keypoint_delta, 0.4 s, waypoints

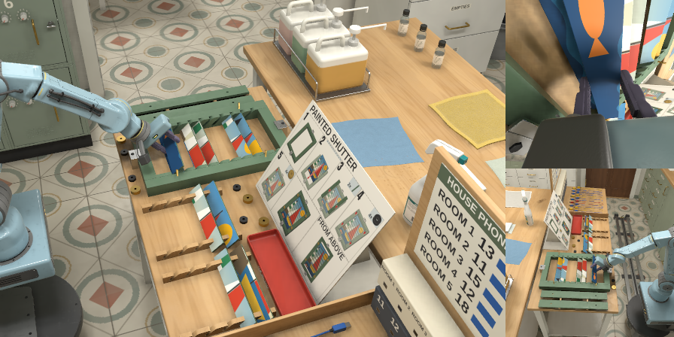R -237 1089 1285, 61 77 21, 73 -64 22, 39. Base. Camera 1968, 1 67 74, 100 -2 0

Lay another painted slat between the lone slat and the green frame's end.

R488510496507494500493506500 B500500500
